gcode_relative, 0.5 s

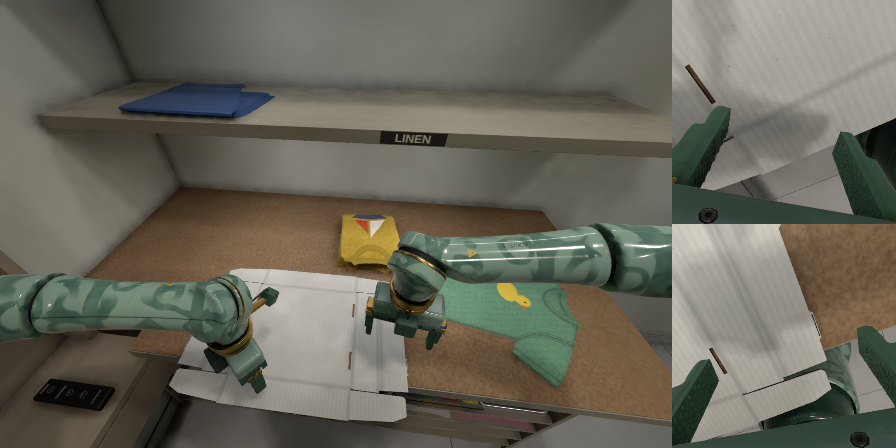R 408 -88 97, 0 -1 -100, -17 -99 1, 103. L 338 195 52, 0 2 -100, -67 -74 -1, 77. Base. Head 6 40. Camera 151 8 582, 76 7 -65, 10 -100 0

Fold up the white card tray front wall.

T1 G91 G1 X6.5 Y28.0 Z-12.0 A0.3 B0.3 C6.6 S110.0
T2 G91 G1 X-14.2 Y21.0 Z2.5 A0.0 B-0.1 C-14.4 S68.6
